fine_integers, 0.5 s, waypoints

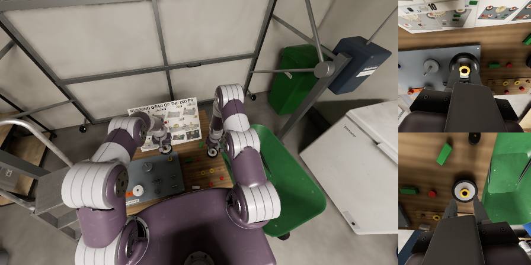R 441 -223 75, -2 0 -100, 26 -97 -1, 39. L 494 63 134, 0 -1 -100, -26 -97 1, 24. Base. Camera 15 -19 912, 56 -15 -82, -25 -97 0
44060,-22256,7455,-31079,-4145,316,3931,49370,6321,13371,31055,-4126,65,2363,0,0,0

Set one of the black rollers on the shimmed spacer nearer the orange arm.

44269,-22271,6475,-31169,-4181,-19,3931,47918,19430,14108,31137,-4138,5,0,3,-5,-1
